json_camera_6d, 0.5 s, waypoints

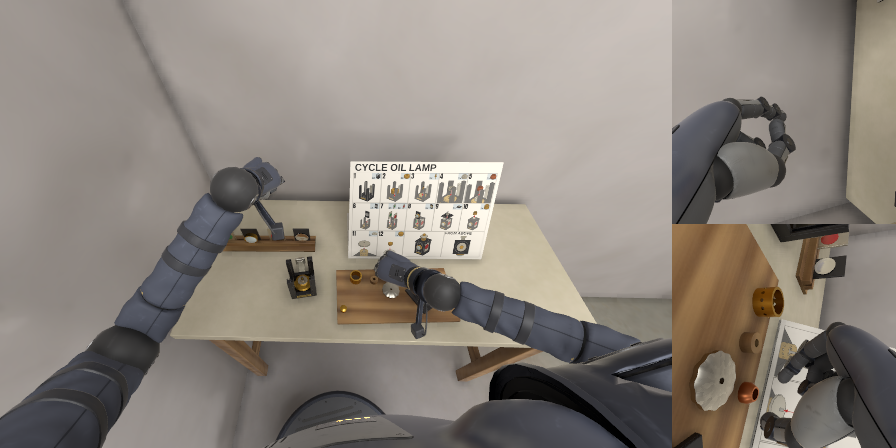R 157 129 736, 23 3 97, -94 -27 23, 19, tips 15 23 124, 16 70 125, 6 44 75, -10 40 66, -21 39 60. L -195 -79 638, -53 15 83, -61 62 -50, 0, tips 32 -78 95, 28 -109 121, 5 -40 64, -10 -38 59, -22 -37 55. Camera 708, 0 -63 -78
{"right": {"position": [0.157, 0.129, 0.736], "rotation": [-0.271, 0.962, 0.037, -0.936, -0.272, 0.225], "gripper": 0.019, "thumb": [0.015, 0.023, 0.124], "index": [0.016, 0.070, 0.125], "middle": [0.006, 0.044, 0.075], "ring": [-0.010, 0.040, 0.066], "little": [-0.021, 0.039, 0.060]}, "left": {"position": [-0.195, -0.079, 0.638], "rotation": [0.594, 0.769, 0.235, -0.605, 0.620, -0.499], "gripper": 0.000, "thumb": [0.032, -0.078, 0.095], "index": [0.028, -0.109, 0.121], "middle": [0.005, -0.040, 0.064], "ring": [-0.010, -0.038, 0.059], "little": [-0.022, -0.037, 0.055]}}

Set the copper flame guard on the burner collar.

{"right": {"position": [0.158, 0.146, 0.764], "rotation": [-0.270, 0.962, 0.035, -0.937, -0.271, 0.218], "gripper": 0.015, "thumb": [0.015, 0.027, 0.124], "index": [0.016, 0.068, 0.125], "middle": [0.006, 0.043, 0.075], "ring": [-0.010, 0.040, 0.066], "little": [-0.021, 0.039, 0.060]}, "left": {"position": [-0.195, -0.079, 0.638], "rotation": [0.594, 0.770, 0.234, -0.606, 0.619, -0.500], "gripper": 0.000, "thumb": [0.033, -0.078, 0.094], "index": [0.029, -0.110, 0.121], "middle": [0.005, -0.040, 0.065], "ring": [-0.010, -0.037, 0.059], "little": [-0.022, -0.037, 0.055]}}
